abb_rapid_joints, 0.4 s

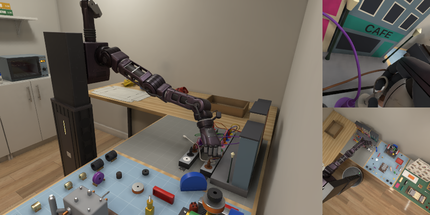R joints 12 65 106 25 -45 -55 39, 28 -807 52, 6 -4 -100, -61 -79 0, 7, tips 14 26 91, 15 53 92, 5 37 62, -8 34 55, -18 33 49. Torso joints 663. Base. Camera -612 -1045 490, 74 58 -35, 63 -78 3
MoveAbsJ [11.7,64.7,106.3,25.2,-45.0,-54.8,38.9], vmax, fine, tool0;
g_MoveTo 6.6;
Set_thumb [14.3,25.5,90.5];
Set_index [14.9,52.8,91.6];
Set_middle [5.3,36.7,62.5];
Set_ring [-8.2,33.7,55.1];
Set_little [-18.1,33.4,48.7];
Set_torso [663.2];
Set_base [0.0,0.0,0.0];

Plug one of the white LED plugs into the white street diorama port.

MoveAbsJ [13.8,61.3,107.2,33.7,-42.8,-56.4,35.5], vmax, fine, tool0;
g_MoveTo 6.2;
Set_thumb [14.3,26.3,90.5];
Set_index [14.6,52.8,91.6];
Set_middle [5.2,36.8,62.7];
Set_ring [-8.2,33.8,55.5];
Set_little [-17.9,33.4,48.9];
Set_base [0.0,-0.1,0.0];
